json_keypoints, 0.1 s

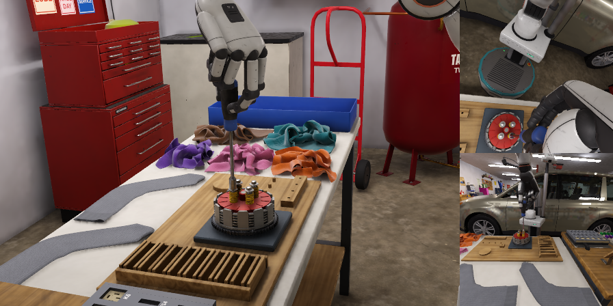R 633 169 305, 32 -6 -95, -93 16 -32, 24, tips 22 45 176, 34 91 178, 9 90 178, -14 60 80, -31 60 72. Base. Camera 11 933 506, 61 -74 -30, -78 -63 -4
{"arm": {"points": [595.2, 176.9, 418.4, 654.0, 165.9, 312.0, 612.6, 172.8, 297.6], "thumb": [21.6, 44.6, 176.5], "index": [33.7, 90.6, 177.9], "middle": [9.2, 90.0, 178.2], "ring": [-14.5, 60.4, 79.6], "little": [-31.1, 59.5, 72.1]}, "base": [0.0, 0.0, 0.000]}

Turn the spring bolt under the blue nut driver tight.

{"arm": {"points": [597.9, 183.5, 418.3, 647.5, 164.2, 309.8, 621.1, 174.7, 300.0], "thumb": [23.2, 62.0, 170.6], "index": [32.7, 82.1, 175.1], "middle": [8.8, 79.0, 174.0], "ring": [-14.8, 60.8, 79.2], "little": [-30.5, 59.4, 72.0]}, "base": [0.0, -0.1, 0.000]}
